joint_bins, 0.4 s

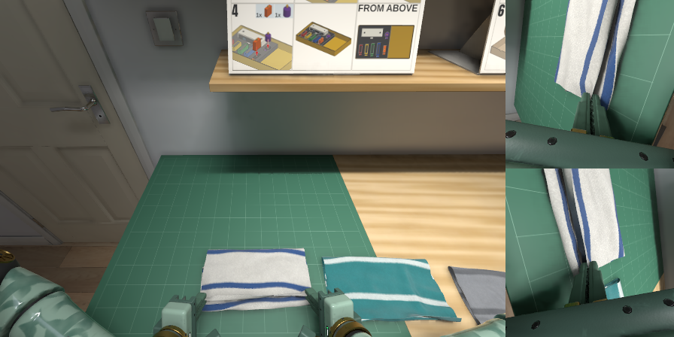R joints 48 49 -111 134 1 -91 40, 318 -137 807, 71 23 -66, 67 4 74, 2. L joints 60 36 -127 134 16 -112 64, 307 121 806, 73 -16 -67, -68 -2 -74, 2. Torso joints 327. Base. Head 0 43. Camera 153 0 1368, 73 0 -68, 0 -100 0

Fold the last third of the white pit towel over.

126 128 128 129 127 125 128 7 124 129 128 130 127 124 128 7 128 128 128 128 128 128
